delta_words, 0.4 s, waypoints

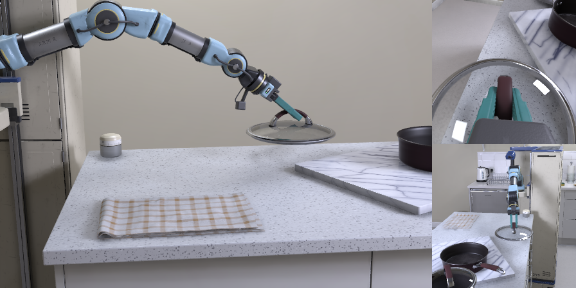R 226 364 1804, 74 65 17, 21 1 -98, 20. Camera 477, 0 24 97, 100 1 0

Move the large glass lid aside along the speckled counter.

R right 29 down 32 away 32 cw 2 close 20
